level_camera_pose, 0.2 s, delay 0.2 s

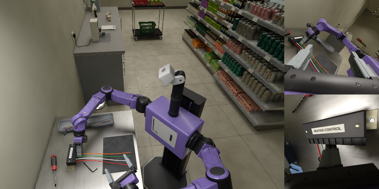R -373 996 629, -3 87 -49, -13 48 87, 3. L -103 773 432, -49 7 87, 79 -40 48, 94. Base. Camera 1044, 1 63 77, 100 -2 0
R407749407497587451487548587003 L474693358451507587579460548094 B500500500

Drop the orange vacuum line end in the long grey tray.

R409749408497587451487548587000
